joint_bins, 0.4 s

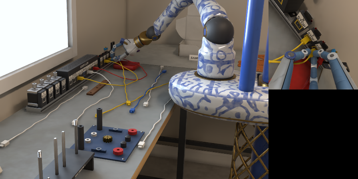R joints 69 61 29 89 -93 -23 101, 610 -383 59, 84 1 -55, 26 -88 39, 9, tips 0 -16 146, 6 4 143, -12 9 146. Torso joints 585. Base. Camera -40 1513 527, 26 -92 -31, -96 -28 2

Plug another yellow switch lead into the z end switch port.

125 130 126 123 125 127 133 0 128 128 128 128 128 128 128 128 128 128 128 128 128
